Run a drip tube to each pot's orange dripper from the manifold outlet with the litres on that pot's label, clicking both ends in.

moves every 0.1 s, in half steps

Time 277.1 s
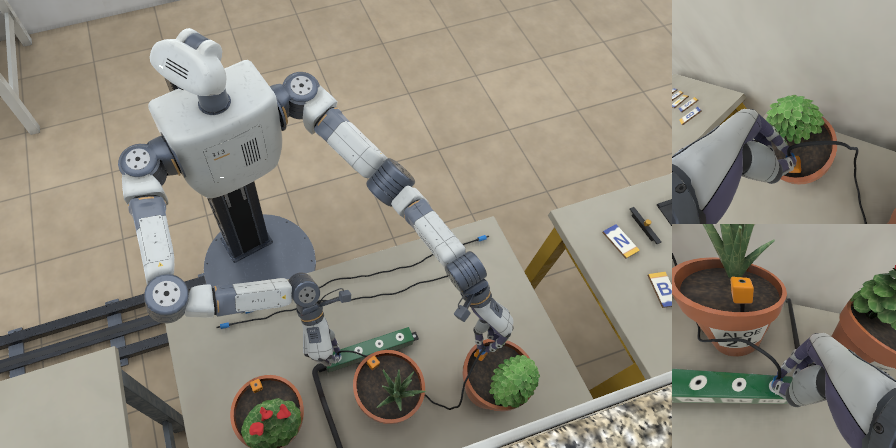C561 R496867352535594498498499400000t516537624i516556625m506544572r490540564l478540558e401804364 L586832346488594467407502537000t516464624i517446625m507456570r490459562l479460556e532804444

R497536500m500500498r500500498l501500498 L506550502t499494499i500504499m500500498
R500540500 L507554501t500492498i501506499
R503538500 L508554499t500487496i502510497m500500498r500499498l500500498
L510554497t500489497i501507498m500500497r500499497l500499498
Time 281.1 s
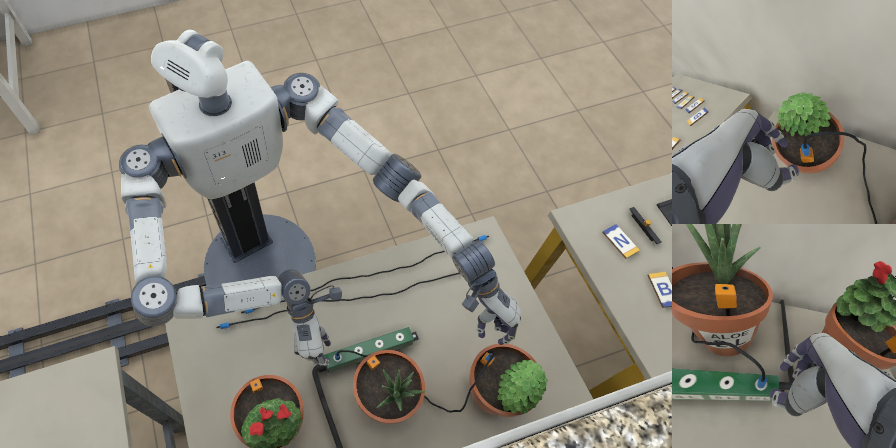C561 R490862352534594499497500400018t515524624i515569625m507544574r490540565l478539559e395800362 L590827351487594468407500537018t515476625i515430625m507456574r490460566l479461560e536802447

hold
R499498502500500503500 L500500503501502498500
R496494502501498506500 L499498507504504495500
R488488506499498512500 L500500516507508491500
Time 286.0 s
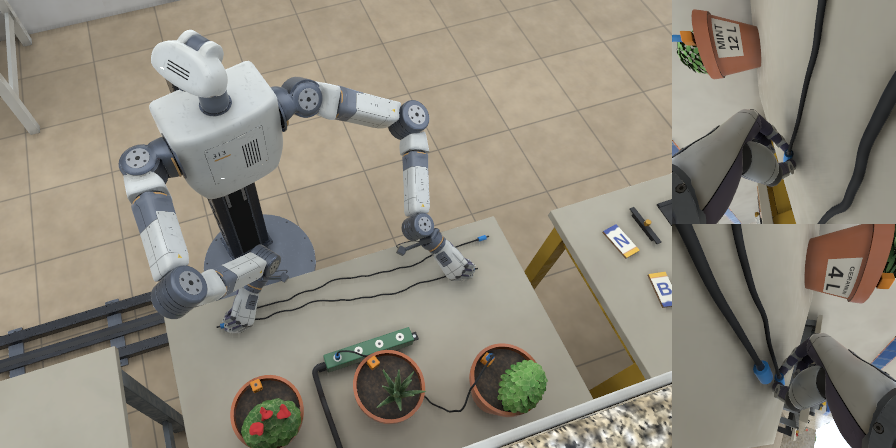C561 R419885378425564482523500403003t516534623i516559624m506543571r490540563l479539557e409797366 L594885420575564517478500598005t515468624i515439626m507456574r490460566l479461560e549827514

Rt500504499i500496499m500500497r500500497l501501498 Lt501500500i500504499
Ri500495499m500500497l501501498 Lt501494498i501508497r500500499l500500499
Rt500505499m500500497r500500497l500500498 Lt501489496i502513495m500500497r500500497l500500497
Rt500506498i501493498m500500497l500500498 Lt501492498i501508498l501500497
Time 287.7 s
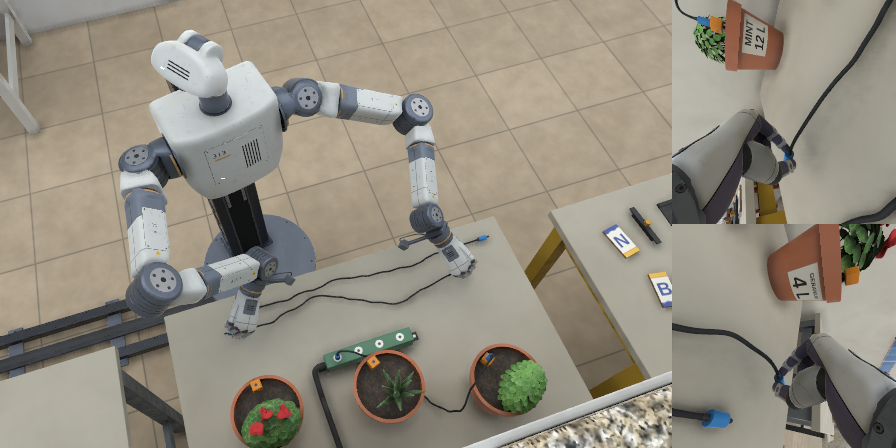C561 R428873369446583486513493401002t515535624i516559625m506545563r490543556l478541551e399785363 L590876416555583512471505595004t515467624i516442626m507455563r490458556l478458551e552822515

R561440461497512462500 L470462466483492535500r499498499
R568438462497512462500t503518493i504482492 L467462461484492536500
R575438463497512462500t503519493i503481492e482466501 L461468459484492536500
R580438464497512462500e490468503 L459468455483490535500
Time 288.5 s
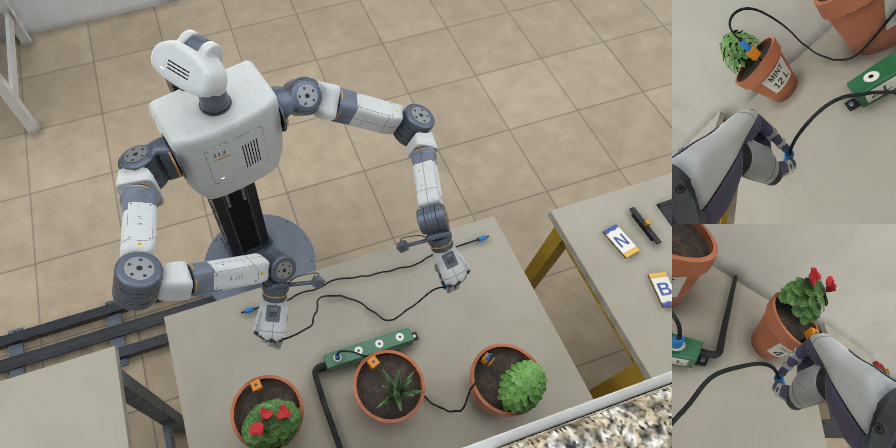C561 R462850355493599488492488401002t515535624i516559625m506545563r490543556l478541551e393773363 L572864397509599494456509589004t515467624i516442626m507455563r489457556l478458551e552822506

R594444472497510465500 L450482448483492535500
R594448472497510462500 L451486449484492533500
R592450473497510462500 L454490451484492533500
R590454477497512462500e534500509 L456494453483492535500
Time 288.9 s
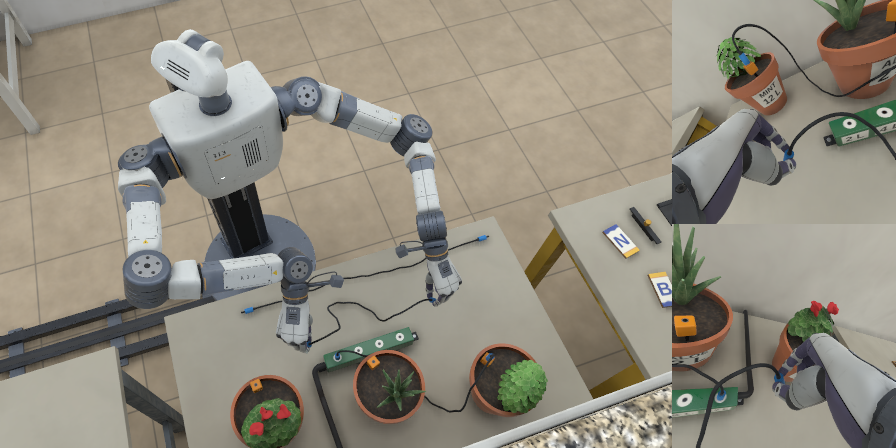C561 R481839349517598486482489402002t515535623i516559625m506545563r490543556l478541551e398773364 L561861387487598483449508586004t515467624i516442626m507455563r489457556l478458551e550826499

R586458478498512460500e531498509 L458496457483492535500
R583462482497512459500 L461498459483490535500
R578468482497512459500 L464500462483492535500
R571474485495512461500 L467506464483492535500
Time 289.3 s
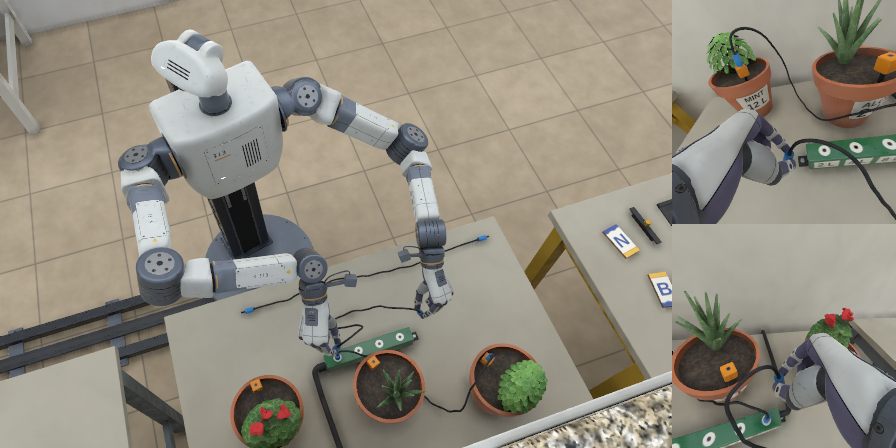C561 R498832346541590482471494405002t515535623i516559625m506545563r490543556l478541551e405774366 L553861378466589470442505582004t515467624i516442626m507455563r489457556l478458551e548831495

R562480486497510462500 L471510469484492533500
R554488489496508466500 L476514476488492529500
R542494492498508473500 L482512484490494523500
R529500495498506480500 L490510490492496517500
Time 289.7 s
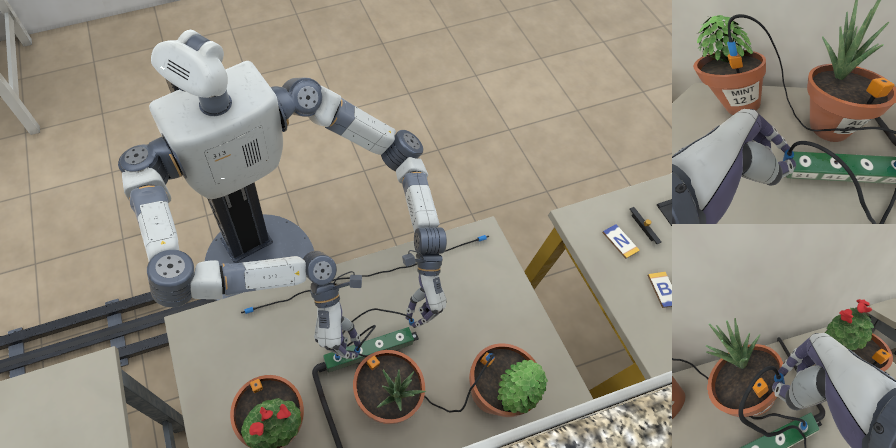C561 R509829343557579478464499407002t515535623i516559625m506545563r490543556l478541551e409779367 L548863373452578461438501579004t514467624i516442626m507455563r489457556l478458551e544836493

R515502497499502489500 L495508493495498509500
R506502499 Lt503489497
hold
hold
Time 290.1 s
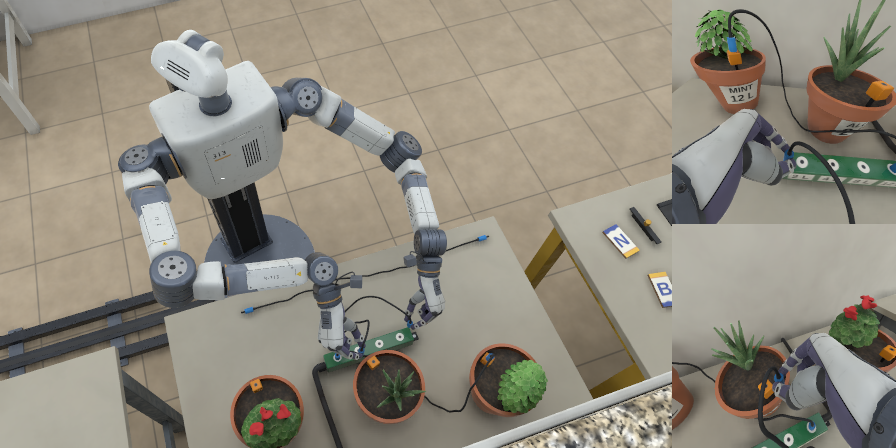C561 R511829343560577477464500407002t515535623i516559625m506545563r490543556l478541551e410780367 L547863372450577460438500578004t515467625i516442626m507455563r489457556l478458551e543837492

hold
hold
hold
hold
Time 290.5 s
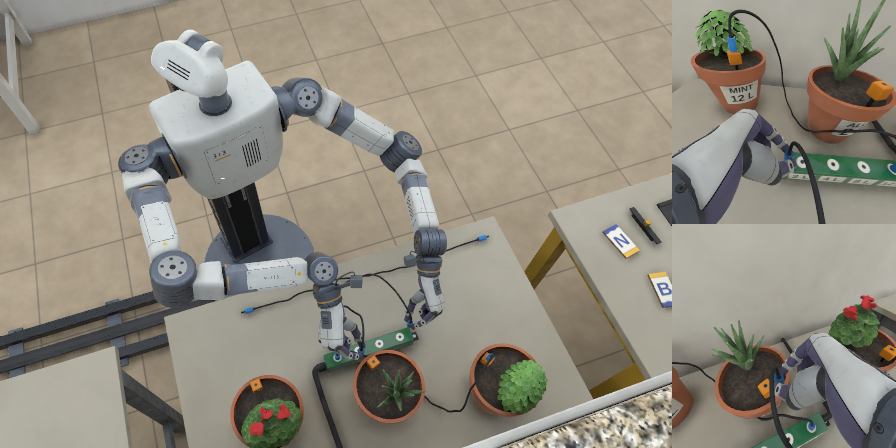C561 R511829343560577477464500407002t515535623i516559625m506545563r490543556l478541551e410780367 L547863372450577460438500578004t515467625i516442626m507455563r489457556l478458551e543837493

hold
hold
hold
hold
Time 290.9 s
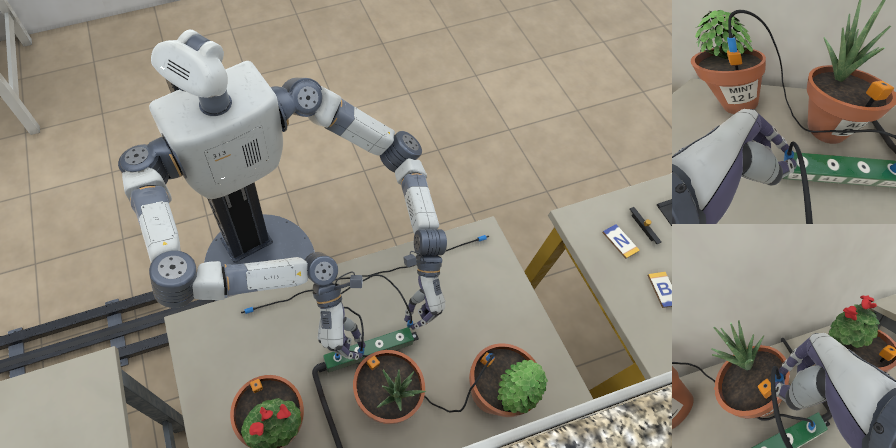C561 R511829343560577477464500407002t515535623i516559625m506545563r490543556l478541551e410780367 L547863372450577460438500578004t515467625i516442626m507455563r489457556l478458551e544837492

hold
hold
hold
hold
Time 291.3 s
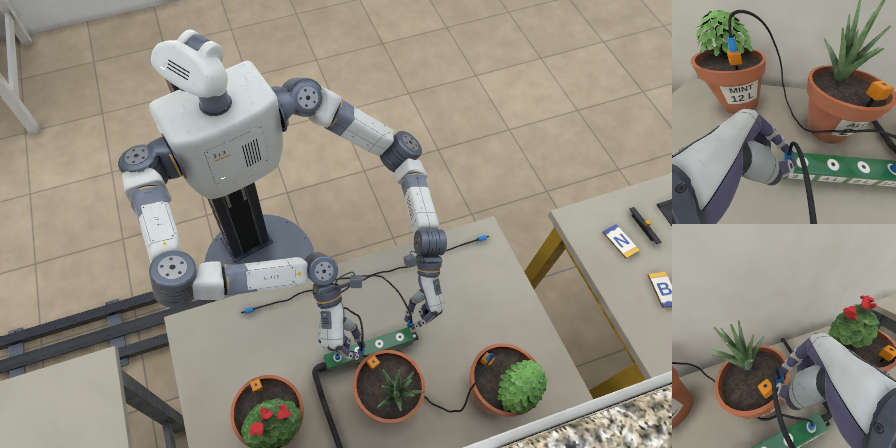C561 R511829343560577477464500407002t515535623i516559625m506545563r490543556l478541551e410780367 L547863372450577460438500578004t515467625i516442626m507455563r489457556l478458551e544837493

hold
hold
hold
hold
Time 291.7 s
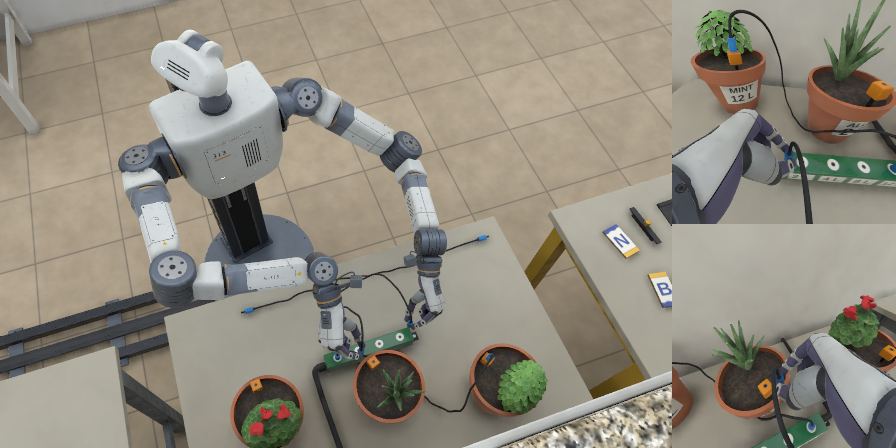C561 R511829343560577477464500407002t515535623i516559625m506545563r490543556l478541551e410780367 L547863372450577460438500578004t515467625i516442626m507455563r489457556l478458551e544837493

hold
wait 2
R504500498t504524490i504477490 L497500498t501487495i502513495
R508502496t505527488i505474488 L494502495t502485495i503515495e502496497
R516506492t505528488i505473487 L486504489501500498500
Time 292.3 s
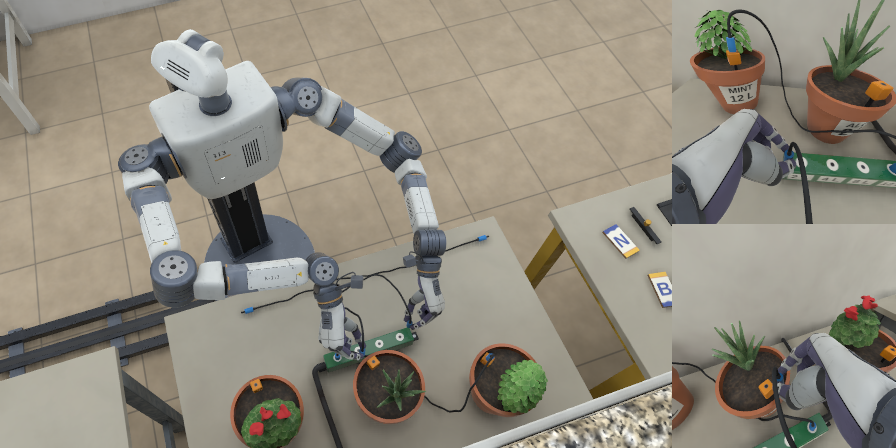C561 R511829343560577477464500407001t515535623i518559625m506545563r490543556l478541551e411780367 L547864372450577460438500578003t515467624i516442626m507455563r489457556l478458551e544837492

R521508489500502497500i503472486e521500509 L482506484
R527508488t505528487e523504510 L478508480501500498500
R527508488 L479510481
R523510490 L481512485501500498500
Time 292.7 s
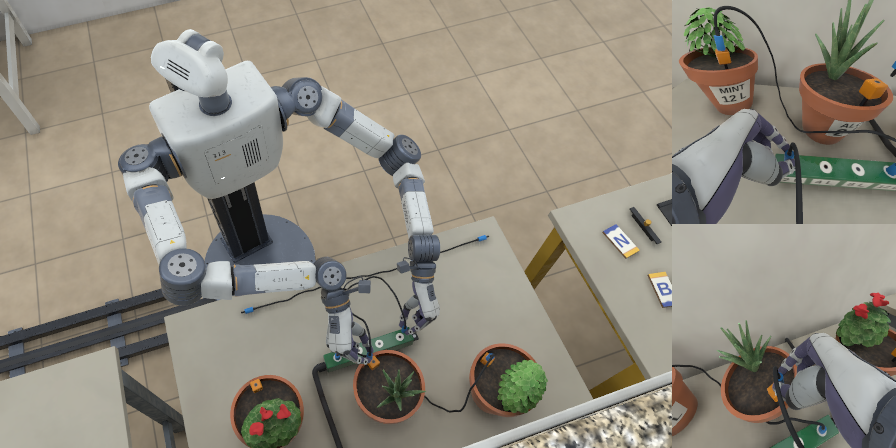C561 R516831341560576476463500407001t515536623i517559625m506545563r490543556l478541551e415781369 L543865369451578461438500578003t515467624i517442626m507455563r489457556l478458551e542837489

R516510492 L486512489
R508512496 L492512494
R503514500 L497512498
R500514500 L500514500
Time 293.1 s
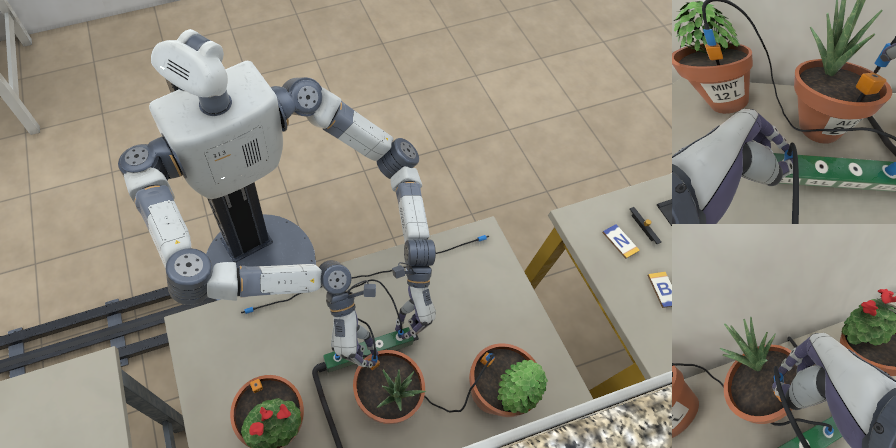C561 R518833340560576476463500407001t515536623i517559625m506545563r490543556l478541551e417783370 L541867367451578461438500578003t515467624i517442626m507455563r489457556l478458551e541838487

R500514500 L500514500
R500514500 L500514500
R500518500 L500514500
R501520498 L503518500t503483494i501516493
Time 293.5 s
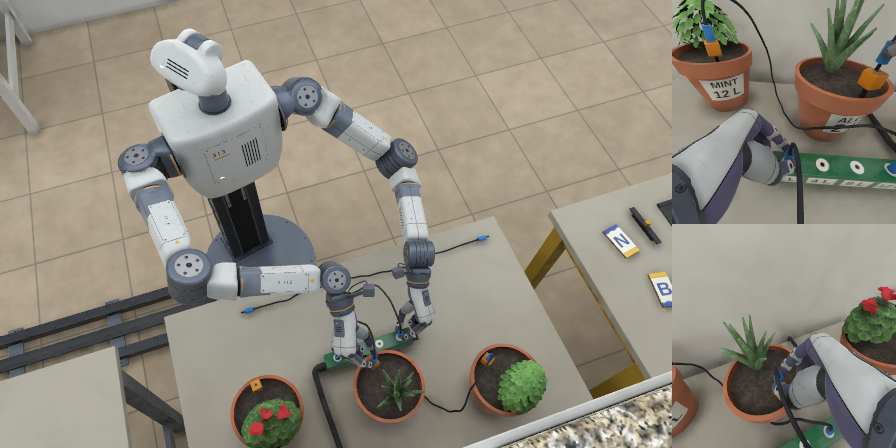C561 R518834340561575476463500407001t516536623i517559625m506545563r490543556l478541551e417784370 L541869367451578460438501578003t515466624i517442626m507455563r489457556l478458551e541839487

R501524498 L501520498t503480493i502519492
R502520497 L501520498t504477491i504522490
R502518497 L500518500503500500500t503475490i505525489
Lt503472488i506527487
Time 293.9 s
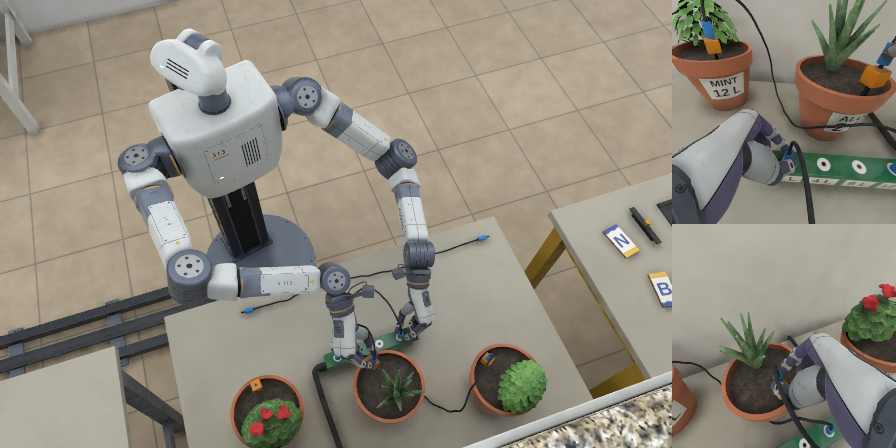C561 R518836340561575476463500407001t517536623i517559625m506545563r490543556l478541551e417785370 L541870367451578460438501578003t517466624i516443626m507455563r489457556l478458551e540840487

Lt503470486i506530485
hold
hold
Lt502471487
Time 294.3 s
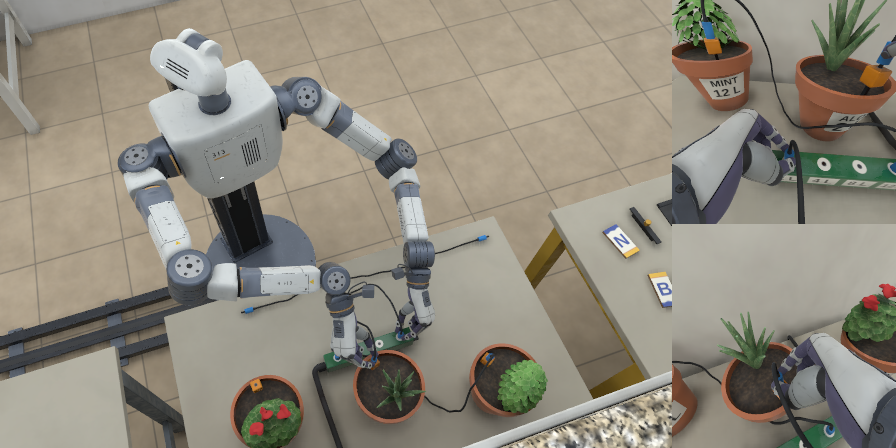C561 R518836340561575476463500407001t517536623i517559625m506545563r490543556l478541551e417785370 L541870367452578460438501578002t517465624i516442626m507455563r489457556l478458551e540840487

hold
hold
hold
hold
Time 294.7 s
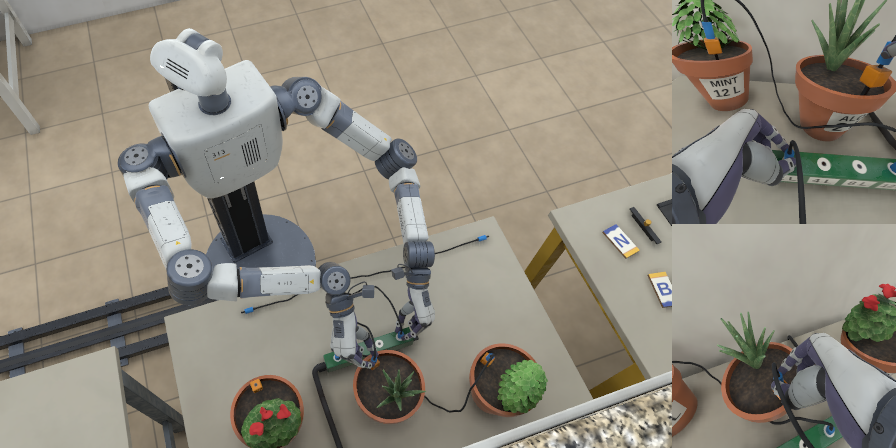C561 R518836340561575476463500407001t517536623i517559625m506545563r490543556l478541551e417785370 L541870367452578460438501578002t517465624i516442626m507455563r489457556l478458551e540840487

hold
Lt502472488i506529486
R502518497 L500510500t500486496i502515495
R502520497 L500506500t500501500i501500500
R503522500 L500504500t500502500i500498500
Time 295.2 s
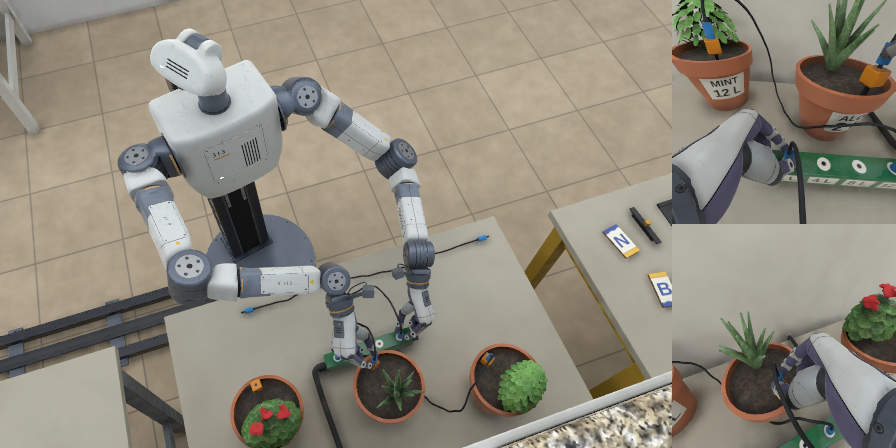C561 R518836340561575476463500407001t518536623i517559625m506545563r490543556l478541551e417786370 L541870367452578460438501578004t517467624i516442626m507455563r489457556l478458551e540840488

L501502498503500500500t501504500i500496500
R503516500 L500496497506500492500t500509500i499490499m500501503r500502502l500501502
R501512498t501521492i503478491 L498490496512500484500t499509500i499490499r500501504l501502503
R501508498t500507498i500492498 L497486495519500476500t498504500i499494499m499501507r501503504l501502505
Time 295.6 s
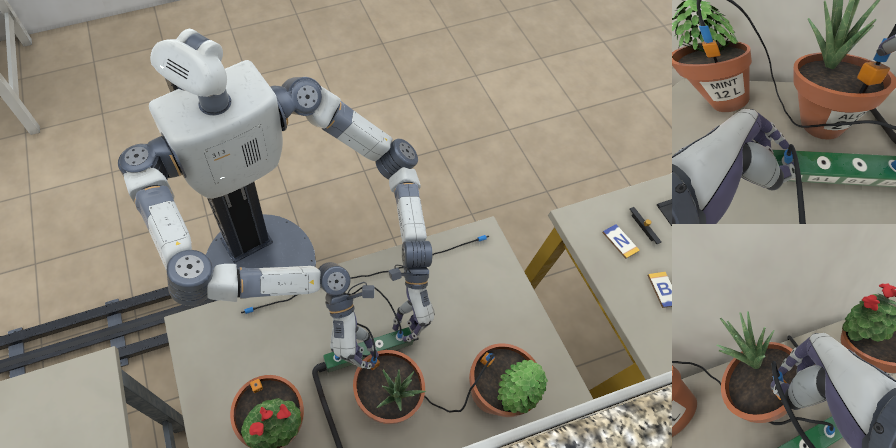C561 R518836340561575476463500407001t519536623i517559625m506545563r490543556l478541551e417786370 L541870367454581463438501578014t517473624i516434626m507455565r490458557l478459552e541838486

R502504501t500499500i501501500e502494501 L495484493523500475500i500499500m499500506r500501505l500500504
R502502501502498504500t500497500i501503500e503488502 L495484493523500475500m500500503r500500504l500500503
R503498500504498508500t500495500i501504500 L497486495519500476500m500500502r500500504
R504492498508500519500t498491500i500508500m500499505r500499502l500500503 L497490498512500484500m500500502r500501503l500500502
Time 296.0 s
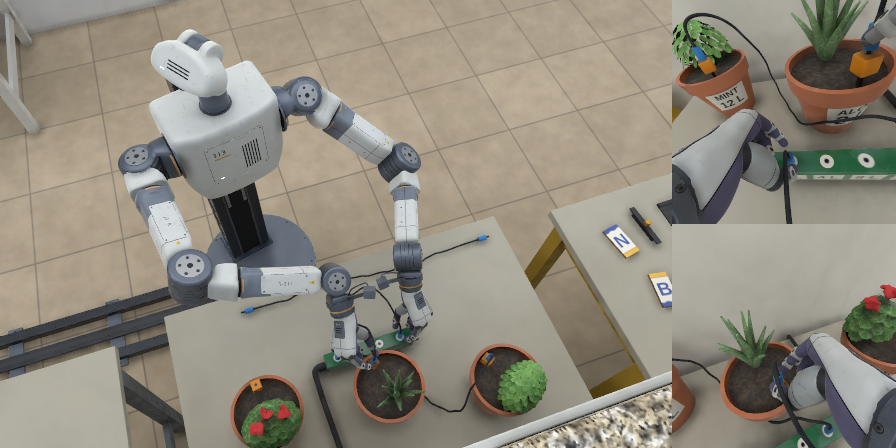C561 R518836340559577477464500407006t519533624i517563625m506545563r490543556l478541551e418784370 L541867367470593476438500578017t515475624i515431625m506456571r490459563l478460557e542835480

R507484498511502529500t497493501i499506500m500499506r500498506l500499503 Lr500500502
R508480499513500536500m500500506r500499504l501498506 Lm500500502r500500502l501500501
R508482499514500534500m500500506l500499504 Lm500500502r500500501
R507486498511500529500i499500500m500500502r500500502l500500503 Ll501501501
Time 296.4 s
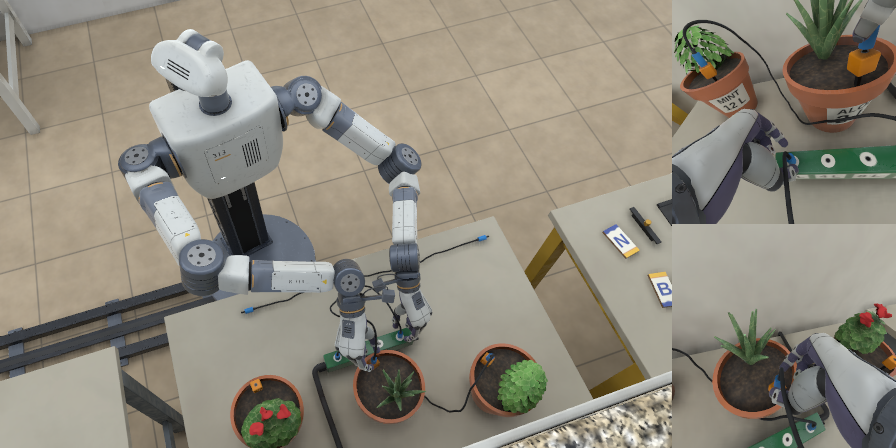C561 R519833340541590484464500407016t516526624i516569625m506544570r490541561l479540556e426781375 L541866367473594479437500578017t515475624i515431625m506456573r490460566l479460559e542834479

R504490498508500522500t499500500m500500502l500500502
R503494500m500500502r500500502
R502498501502500504500r500500502
Rm500500502r500500502l501500501
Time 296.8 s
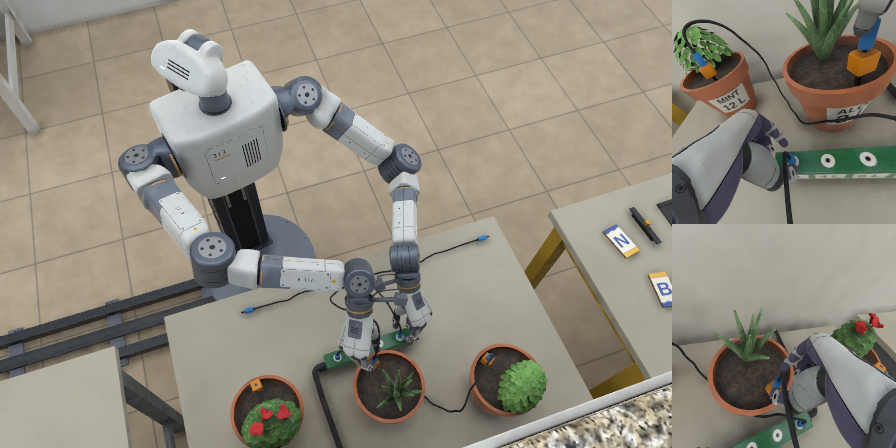C561 R519832340532594488464500407016t515526624i515569625m506543573r490541563l478540558e430781379 L540866367473594479438500578017t515475624i515431625m506456574r490460566l479461560e542834479

Rr500500502
R500500500
Rr500499501
Rr500499501
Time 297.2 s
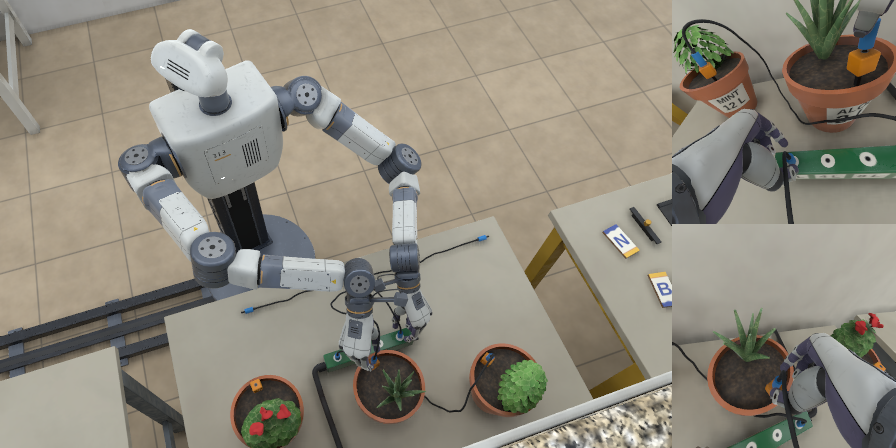C561 R519832340532594488464500407016t515526624i515569625m506543574r490541565l479540559e430781379 L540866367473594479438500578017t515475624i515431625m506456574r490460566l479461560e542834479

hold
hold
hold
hold
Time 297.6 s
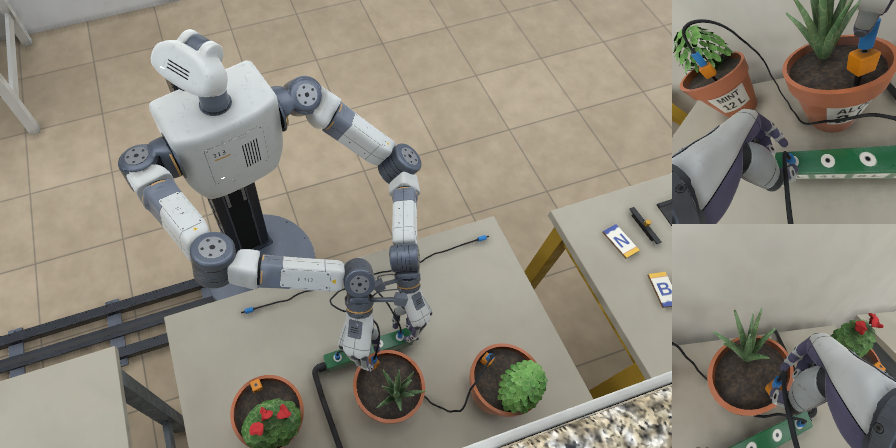C561 R519832340532594488464500407016t515526624i515569625m506543574r490540566l479540559e430781379 L540866367473594479438500578017t515475624i515431625m506456574r490460566l479461560e542834479

Rt500507500i500493500e501510498 Lt500493500i500507500
R502498501t500512500i501488500 L499500502t500488500i500512500
Rt501504499i501495499e501516498 Lt500493500i500507500
R503498500t502516495i503485495m500500498r500500498l500500499 L499500504t501490497i502510497m500500499r500500499l500500499
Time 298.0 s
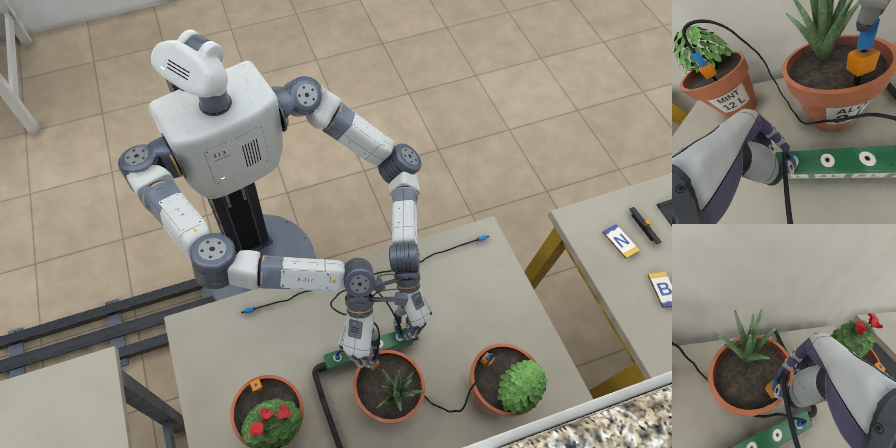C561 R519832340532594488464500407004t515533625i516561626m506543574r490540566l479540559e430782379 L540866367473594479438500578005t515467624i515439626m506456574r490460566l479461560e542834479

Rt500503499i500496499m499500500r499500500l500499500 L500500503t500497500i501503500m500500501r500499500l501500500
Rt501515495i502485495m500500498r500500498l500500499 Lt501490497i502511497m500500499r500500499l500500499
Rt503526488i505474487m500500497r500500497l500500497 Lt502478490i504523489m500500497r500500497l500500498
Rt504533483i506469482l501500497 Lt505465481i507534479
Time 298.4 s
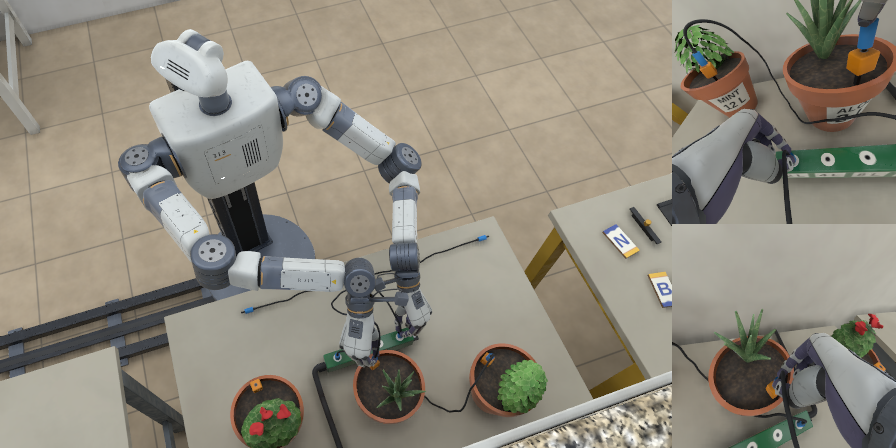C561 R519832340532594488464500407000t516538623i516555624m506543572r490540564l479539558e430783379 L540866367473594479438500578000t516462623i517445625m506456573r490460565l479461558e542834480

Ri507469482m500500497r500500497l501501498 Lt504467483i507533481m500500497r500500497l501500497
Rm500500497r500500497l501501498 Li507533480m500500497r500500497
Rt504533482i507468481m500500497l500500498e498510499 Lt504469484i507532481m500500497l501499498
R500502500m500500497r500501497l500500498 L500502497t503473487i506529485m500500497r500500497l500499498
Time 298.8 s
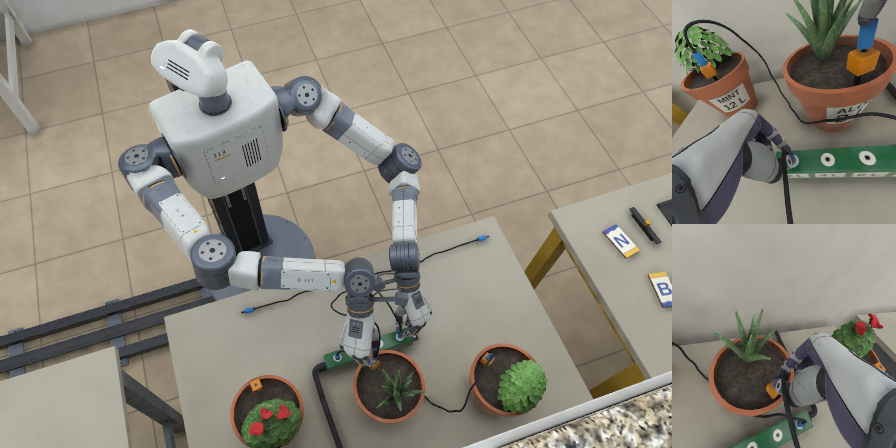C561 R519832340532594487464500407000t516539623i516555624m506544568r490540560l479540554e430784379 L540866367473594478438500578000t516461623i516445625m506456569r490460561l479461555e542834480

R498504499t504531483i507468482m500500497l500500498 L501504496t502479491i504524489m500500497l500500498
R497506500t503530485i506470484m500500497r500501498l500501498e495514496 L501506496t502482493i504520491m500500497r500499497l500500498
R497510500t503529486i506471485m500500497r500501498l500501498 L502510497t501486495i503516494m500500497l500499498
R498514499t503527487i506473486m500501498 L502514497t501490497i502512496m500500497r500499498
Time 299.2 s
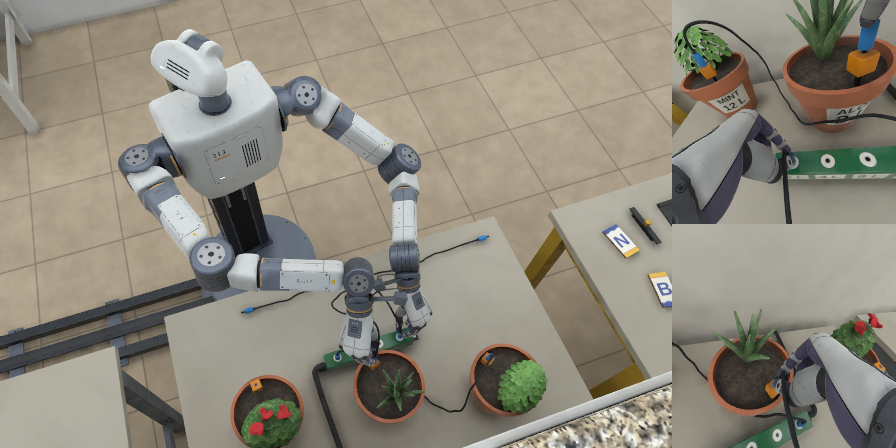C561 R519832340532594487464500407000t516539623i516555624m506544565r490541558l479541552e430786378 L540866367473594478438500578000t516462623i516445625m506456565r490460558l479460553e542834479

R500516497t502523490i504477489r499501499l500501499 L502516497t500493498i501509497m500499498r499499498l500499499
R500518497t502520492i504480491m500501499r499501499 L501518498t499494499i499506498l500499499
Rt501518494i503482493r500501499 Lt499496499i500504499m500500501r500499500
Rt501517494i503483493r500501499 Lm500501502r500499502l500500501
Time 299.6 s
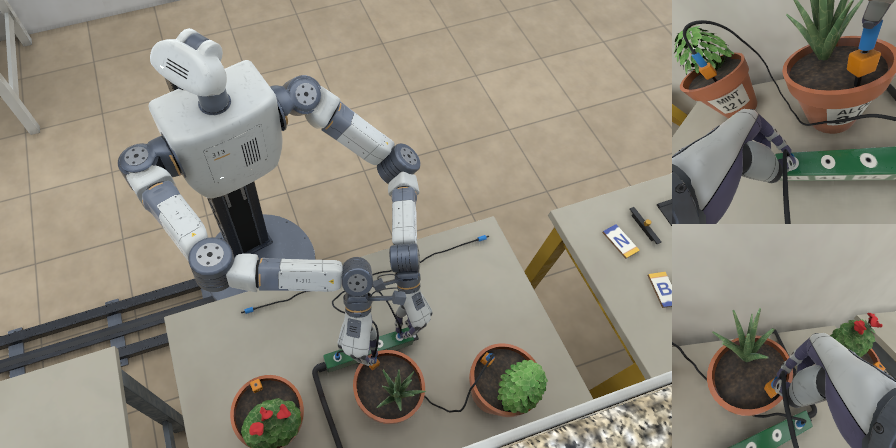C561 R518832340533594487464499407000t516538623i516555625m506545563r490542556l478542551e429786378 L541866366473594477438501578000t516463624i516446625m506455563r490458556l478458551e541834479

Rt501516494i503484493 L503518500t499497499i500503499m500501503r500500503l501501503
Rt501514495i502486495 Li500502499m500500504r500501503
Rt500512496i501488496 Lt499498500m500500504r500501503l501501503
Rt501514495i502486495 Li500501500m500500503r500500503
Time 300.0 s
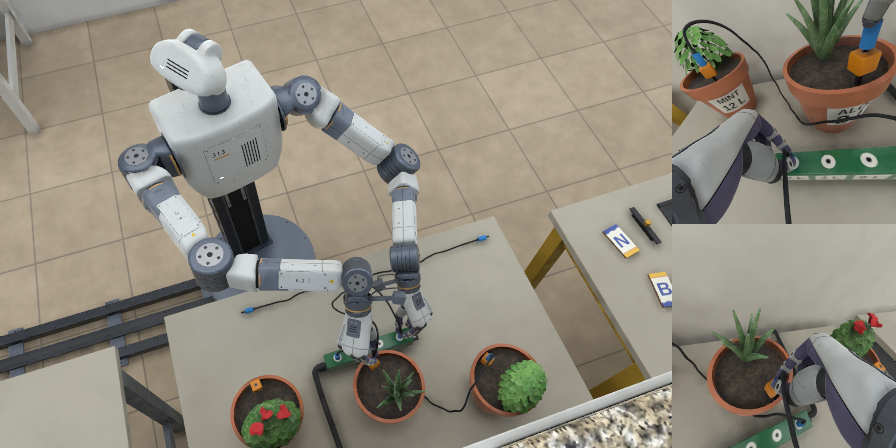C561 R518832340533594487464499407000t516538624i517555625m507545563r490543556l478542551e429786378 L541867367473594478438501578000t516464624i516446625m507456568r490459560l479460554e541834479

Rt500513495i501487495 Lt500494498i501505498r500500501
Rt500511496i501490496 Lt500493498m500500499r500500499l500500499
Rt500509497i501492497 Lt500495499i501504499
Lt500494499i501505499
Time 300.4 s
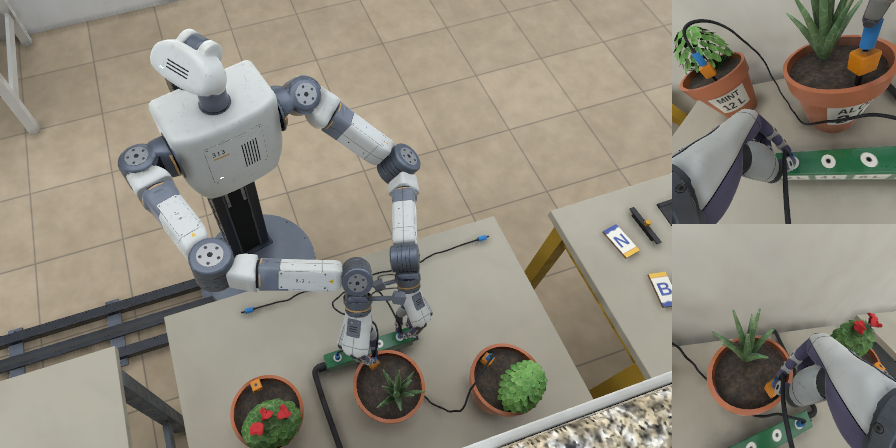C561 R518832340533594487464499407000t516537624i517554625m507545563r490543556l478542551e429786378 L541867367473594478438501578000t516463624i517446625m507456568r490459561l479460555e542834479

Rt501513496i502488496 Lt500490497i501510497m500500498r500499499
Rt501516494i503486494 Li501509497m500500497r500499498l500499498
Lt500492498i501506498r500499497
Rt500515495i501487495 Lt500494498i501504498
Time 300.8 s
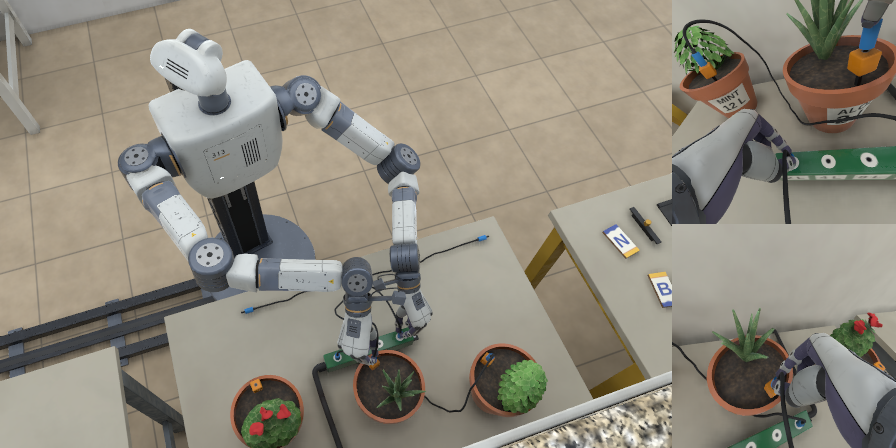C561 R518832340533594487464500407000t517537624i518554625m507545563r490543556l478542551e429786378 L541867367473594478438501578000t516463625i517446625m507456566r490458559l478459553e542834479

Rt499516494i500485494 Lt499495499i500503499m500500501r499500500l501500500
Rt500519493i501482492 Lt499496499m500500502r500501502l501501502
Ri503483493 Lt499497499i500503500m500500503r500501503
Rt499517494i499485493 Li500502500m500500503r500501503l500501503
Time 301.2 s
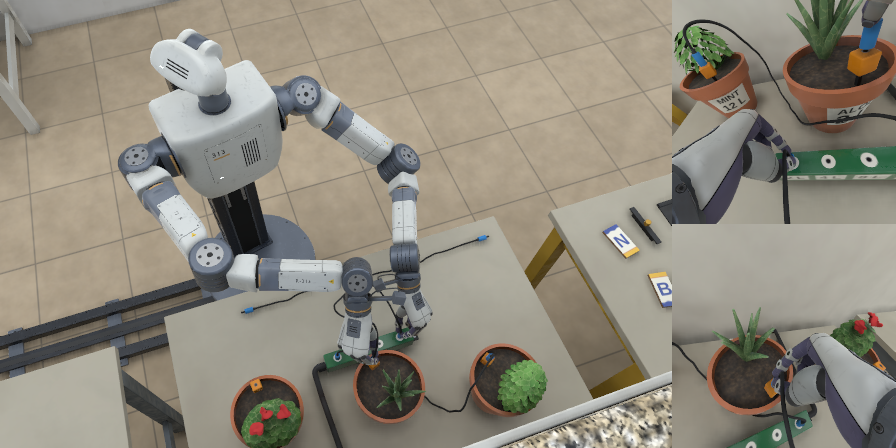C561 R519832340533594487464500407000t517541623i524552625m506545563r490543556l478542551e429786378 L541867367473594478438501578000t516464625i516446625m507456567r490459560l479460554e542834479

Rt500511496i495489495 Lt499497499m500500503
Rt505507498i501489496 Lr500500502l500500502
R498518499t506504499i501492497 L500520500m500500502r500500502
R498524499t505502500i500494498 L500528500t499497500l501500501
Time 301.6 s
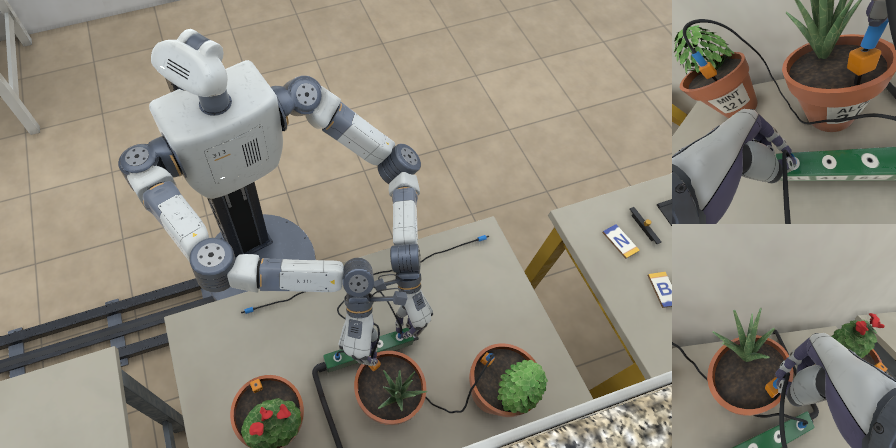C561 R519832340533593487464499407000t512542622i518554625m507545563r490543556l478542551e430786378 L541867366473594477438501578000t516464624i516446626m507456570r490459563l478460557e542834479

R500530500t503501500i499496498m500500501r500500501 L499536502
R500534500t502500501i499497499m500499502r500500502l501499502 L500544503i500501500m500500501r500500501l500500501
R502536501m500499503r500499503 L500548503
R504536498t501503499i500494498m500499503l501499502 L500546500
